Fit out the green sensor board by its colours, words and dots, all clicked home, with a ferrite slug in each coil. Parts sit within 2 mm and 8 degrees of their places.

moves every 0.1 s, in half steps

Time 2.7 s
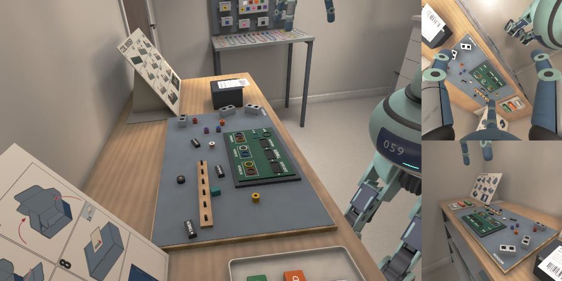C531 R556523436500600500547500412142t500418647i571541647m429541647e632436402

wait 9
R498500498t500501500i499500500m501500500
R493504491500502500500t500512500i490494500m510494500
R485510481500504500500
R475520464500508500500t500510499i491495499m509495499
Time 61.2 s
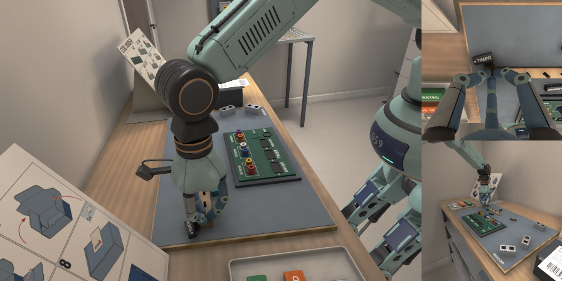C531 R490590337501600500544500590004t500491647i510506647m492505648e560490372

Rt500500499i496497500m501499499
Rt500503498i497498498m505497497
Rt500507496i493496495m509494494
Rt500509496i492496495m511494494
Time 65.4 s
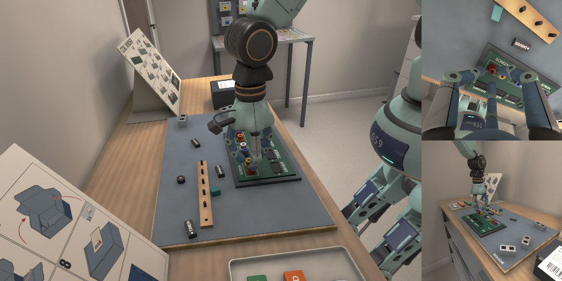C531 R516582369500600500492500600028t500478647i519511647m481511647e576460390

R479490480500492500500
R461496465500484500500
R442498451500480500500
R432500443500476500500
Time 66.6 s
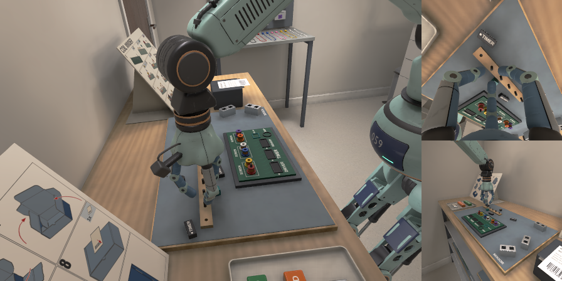C531 R490583346500600499459501591027t500478647i519511647m482511647e561483378

hold
hold
R500516500t500505500i495497500m505497500
R500530498
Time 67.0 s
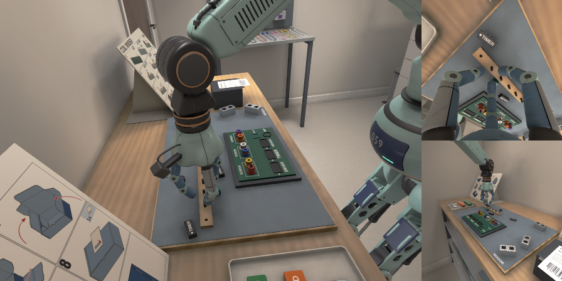C531 R490585346500600500459501591026t500479647i518511647m482510647e561484378

R500530498t500505500i495497500m505497500
R500522500t500505500i495497500m505497500
R500514500t500505500i495497500m505497500
Rt500505500i495497499m505497499
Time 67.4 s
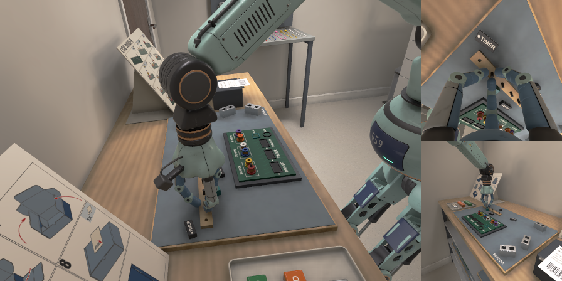C531 R490590345501600500459501591011t500486647i512507647m489507647e559486377

Rt500505500i494497499m505497499
Rt500505500i495497500m505497500
Rt500505500i496497500
Rt500502499i497498498m503499498
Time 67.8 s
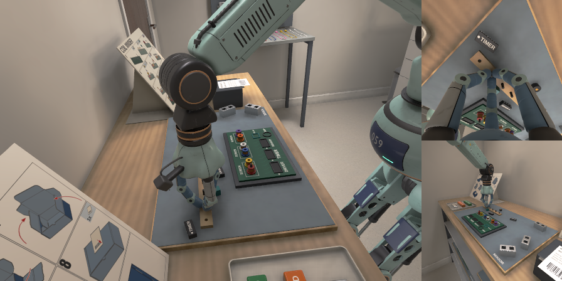C531 R490590345500600500459501591003t500490647i508505648m492505648e560486377

Rt500505497i493496495m507496495
R500502500t500507495i489494492m510494492
hold
Ri491495494m509495494
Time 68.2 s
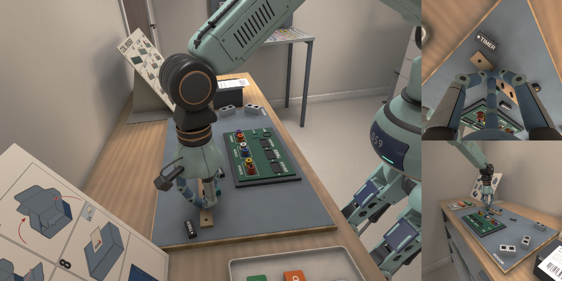C531 R490590345500600500459501591001t500491646i507504646m493504646e559486377

R500496500
R500488500
R500480500
R502472502
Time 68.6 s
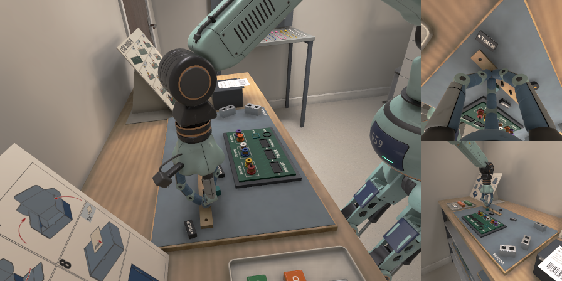C531 R490588345500600500459501591001t500491646i507504646m493504646e560485377

R513468515500498500500
R529466534500494500500
R544472552500488500500
R553482560500482500500
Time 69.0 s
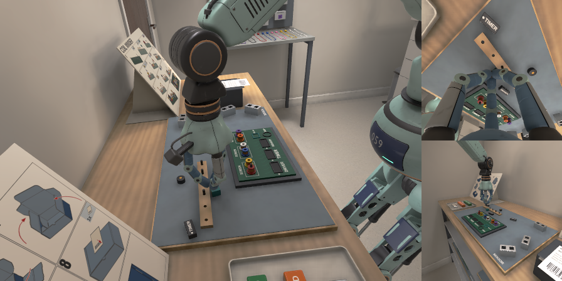C531 R496581352500600499454501589001t500491646i507504646m493504646e565475382

R557492567500478498500
R559496569502476498500
R557498567502476500500
R555500562500476500500
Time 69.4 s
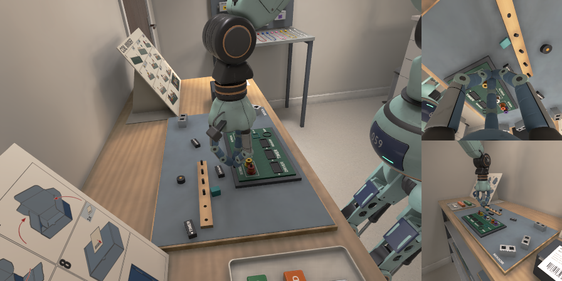C531 R507580365500600500441500581001t500491646i507504646m493504646e573463389

R544504550500480498500
R529506534500486498500
R517506519502492498500
Rm510496495
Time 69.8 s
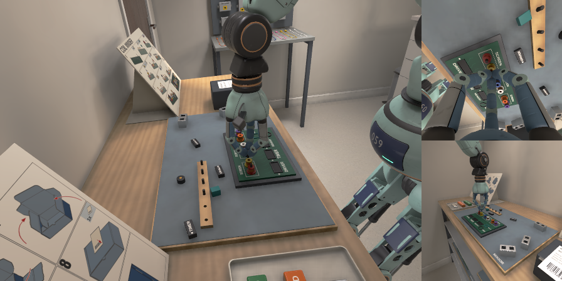C531 R516581375500600500431500572001t500491646i507504646m493504646e577459393

R502500500500498500500
R500500500
hold
hold
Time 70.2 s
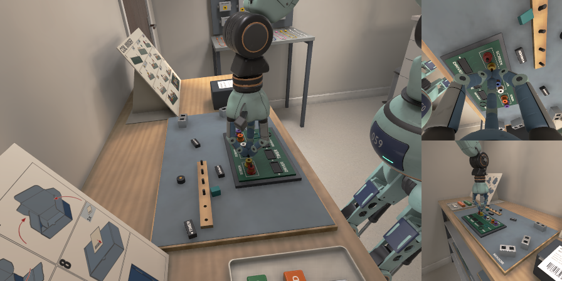C531 R516581375500600500430500571001t500491646i508504646m493504646e577459393

R500506500
R502512502
R500512502
R500510500
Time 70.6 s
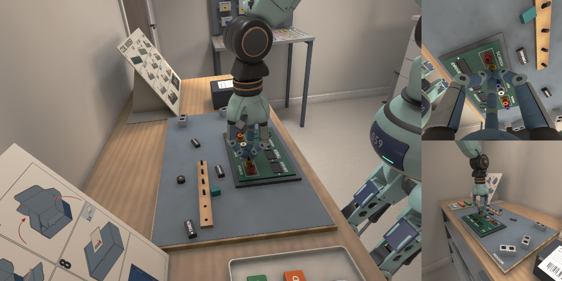C531 R516583375500600500430501571001t500491646i507504646m493504646e576460393

hold
R500504500
hold
hold
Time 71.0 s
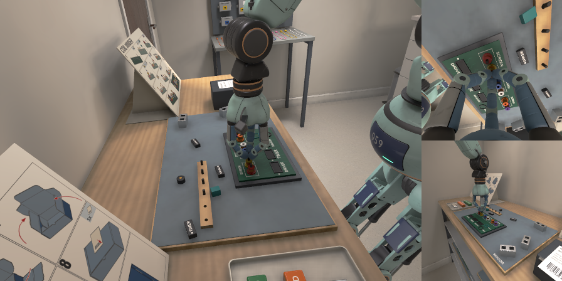C531 R516583375500600500430500571001t500491646i508504646m493504646e576460393

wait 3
R500502500
R500500502
R502500500
R500498498
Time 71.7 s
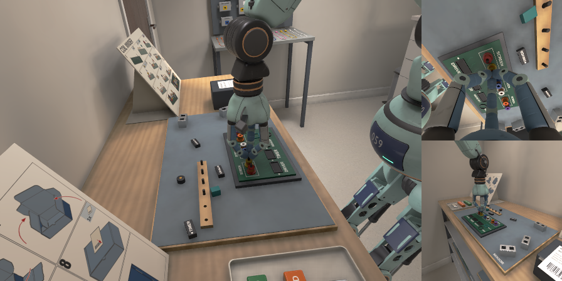C531 R516583375500600500430500571001t500491646i508504646m493504646e576460393

R500500496
R498502498
hold
R500504500
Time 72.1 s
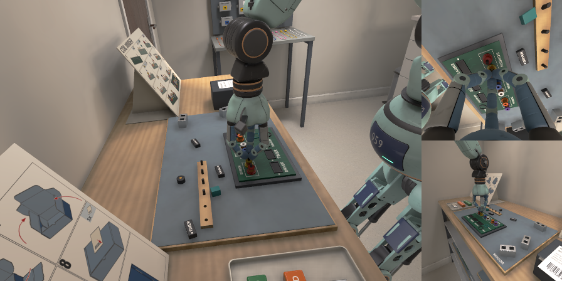C531 R516583375500600500430500571001t500491646i508504646m493504646e576460393

hold
R500504500
R500504500
R500504500
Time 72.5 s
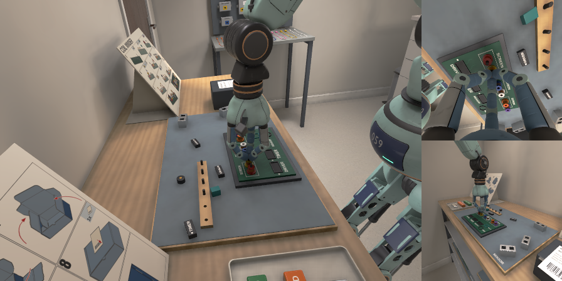C531 R516584375500600500430500571001t500491646i508504646m493504646e576460393

R500504500
R500504500
R500504500
R500504500
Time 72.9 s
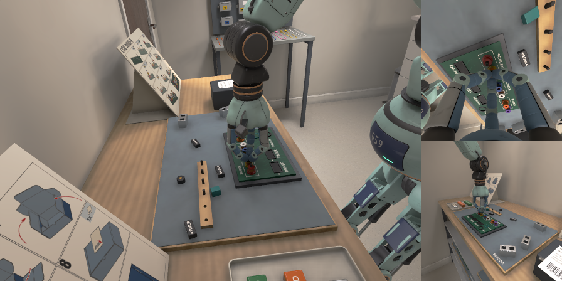C531 R516585375500600500430500571001t500491646i508504646m493504646e575461393

R500504500
R500504500i490496495
R500506500
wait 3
R500504500
hold
R500500500
hold
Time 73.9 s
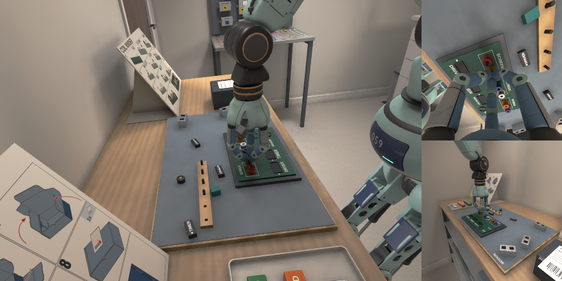C531 R516585375500600500430500571001t500491646i507505646m493504646e575461393

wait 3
Rt500504498i492496496m508496496
Rt500502499i497499498m503498498
Rt500499500i501500500m499500500
Rt500497500i503502500m497502500
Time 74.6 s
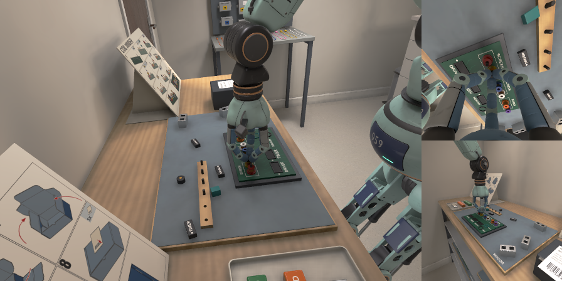C531 R516585375500600500430500571002t500491646i508505646m493504646e575461393

Rt500495500i504502500m496503500
Rt500488500i510506500m489507500
Rt500491500
Ri506503500m493504500
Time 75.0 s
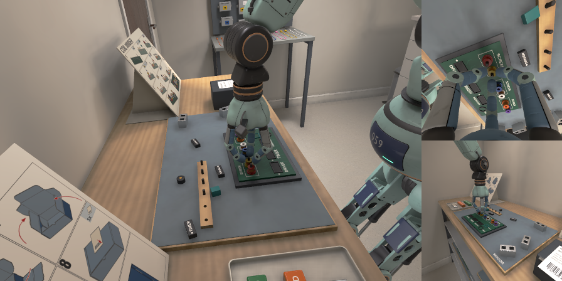C531 R516585375500600500430500571018t500482646i514509646m486508646e575461393

hold
hold
hold
R500498500
R500494500
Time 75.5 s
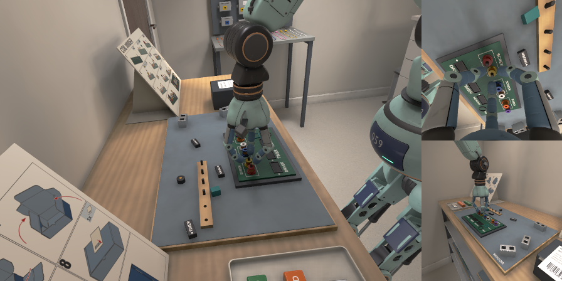C531 R516585375500600500430500571026t500479646i518510646m481511646e575461393

R500488500
R498482500
R492480493
R483480487
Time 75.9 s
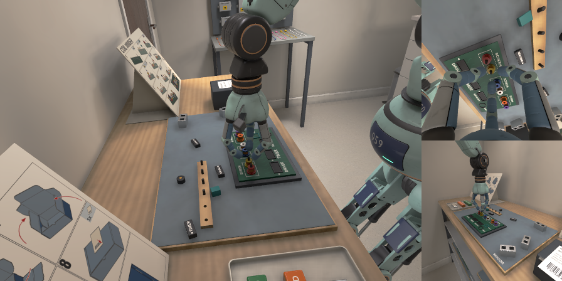C531 R515581374500600500430500571026t500479646i518510646m481511646e576459393

R462486471
R441492455
R428500446
R424502442
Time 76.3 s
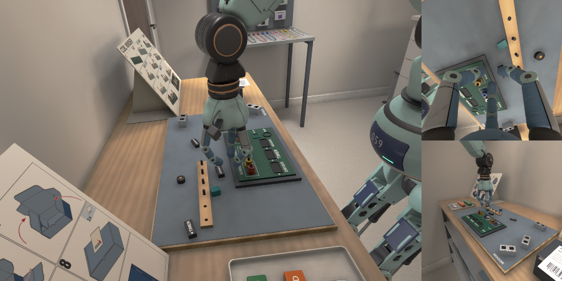C531 R502579364501600500430501571026t500479646i518510646m481511646e571466389

R426506442
R436510449
R455518464
R475524482
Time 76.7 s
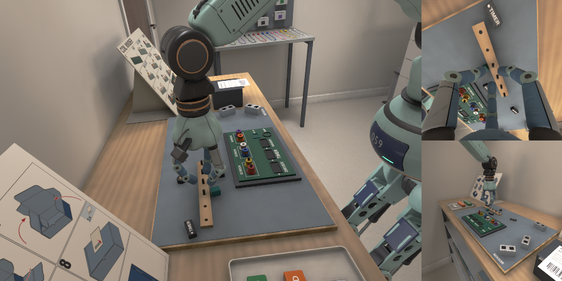C531 R489582355501600500430501571026t500479646i518510646m481511646e562479383

R492516495
hold
hold
hold
